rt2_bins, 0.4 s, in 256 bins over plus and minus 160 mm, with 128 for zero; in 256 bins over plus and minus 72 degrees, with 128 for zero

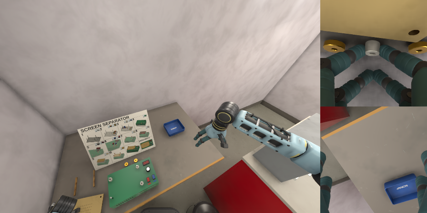R 418 -258 267, 0 0 -100, 0 100 0, 112, tips 19 -66 131, 19 66 131, -19 66 131, -19 -66 131. L 111 529 27, -27 62 -73, -92 -40 0, 13, tips 19 13 130, 19 -16 131, -19 -6 130, -19 6 130. Base. Head 0 43. Camera 135 0 785, 73 0 -68, 0 -100 0

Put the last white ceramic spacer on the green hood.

0 128 128 128 128 128 128 0 128 128 128 128 128 128 128 128 128 128 128 128 128 128 132 128 128 128 255 128 127 128 128 129 128 128 130 128 128 127 128 128 128 128 128 128
